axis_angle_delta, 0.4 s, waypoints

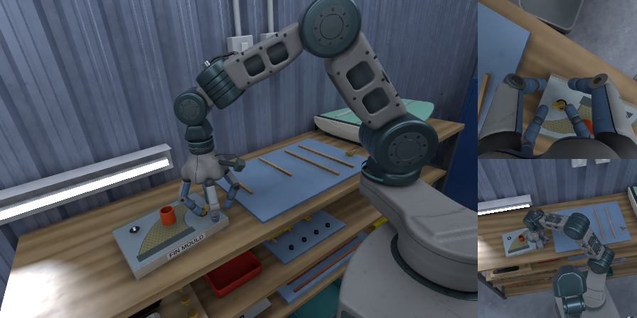R 497 186 62, 0 0 -100, 43 90 0, 55, tips 0 -40 157, 40 0 157, 0 34 156, -39 0 158. Base. Camera 27 457 445, 70 -56 -43, -66 -75 -10

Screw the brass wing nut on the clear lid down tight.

position: 2.3 1.7 0.0; rotation: 0.81 -0.57 -0.14 0.1; gripper: 6.1; thumb: 0.0 0.0 0.0; index: 0.0 0.0 0.0; middle: 0.0 0.7 0.2; ring: -0.1 0.0 0.0
base: 0.0 0.0 0.0
